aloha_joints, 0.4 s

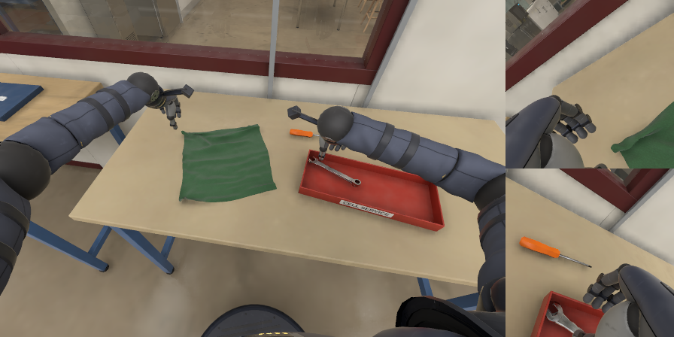R joints 54 52 -64 110 29 -96 91, 547 -302 83, 3 -2 -100, 74 -67 4, 36, tips 15 21 124, 21 72 125, 4 72 125, -13 73 121, -28 75 109. L joints 78 19 -86 50 59 -49 36, 764 151 83, 3 0 -100, -100 9 -3, 42, tips 15 -18 124, 21 -75 126, 4 -75 125, -12 -75 122, -28 -77 109. Torso joints 682. Base. Camera 124 -12 586, 61 -10 -79, -16 -99 0
[1.362, 0.338, -1.507, 0.878, 1.038, -0.854, 0.623, 0.43, 0.015, -0.018, 0.124, 0.021, -0.075, 0.126, 0.004, -0.075, 0.125, -0.012, -0.075, 0.122, -0.028, -0.077, 0.109, 0.935, 0.904, -1.109, 1.927, 0.512, -1.677, 1.587, 0.37, 0.015, 0.021, 0.124, 0.021, 0.072, 0.125, 0.004, 0.072, 0.125, -0.013, 0.073, 0.121, -0.028, 0.075, 0.109, 0.682, 0.000, 0.000, 0.000]

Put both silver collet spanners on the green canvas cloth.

[1.362, 0.337, -1.507, 0.875, 1.038, -0.852, 0.621, 0.43, 0.015, -0.018, 0.124, 0.021, -0.075, 0.126, 0.004, -0.075, 0.125, -0.012, -0.075, 0.122, -0.027, -0.078, 0.109, 0.878, 0.986, -1.079, 2.012, 0.516, -1.745, 1.700, 0.37, 0.015, 0.021, 0.125, 0.021, 0.072, 0.125, 0.004, 0.072, 0.125, -0.013, 0.073, 0.121, -0.028, 0.075, 0.109, 0.682, 0.000, 0.000, 0.000]
